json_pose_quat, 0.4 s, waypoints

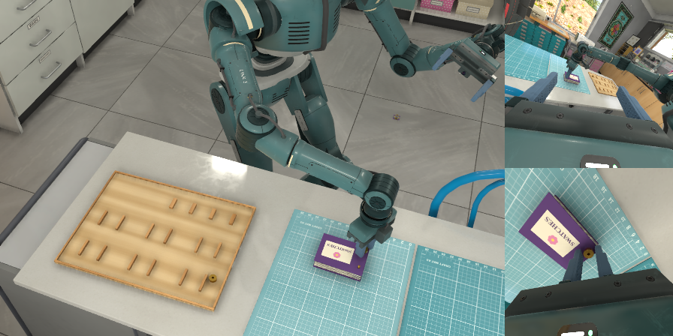R 596 -214 49, -1 -1 -100, -9 100 0, 24. L 464 168 287, 23 -97 -7, -92 -24 32, 110. Base. Camera 1038 -866 1136, -55 40 -74, 58 81 0
{"right": {"position": [0.596, -0.214, 0.049], "rotation": [0.007, 0.047, -0.999, 0.002], "gripper": 0.024}, "left": {"position": [0.464, 0.168, 0.287], "rotation": [0.505, 0.640, -0.353, 0.458], "gripper": 0.110}, "base": [0.000, 0.000, 0.000]}

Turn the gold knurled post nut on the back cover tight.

{"right": {"rotation": [0.006, 0.056, -0.998, 0.003], "gripper": 0.009}, "left": {"position": [0.464, 0.168, 0.288]}}
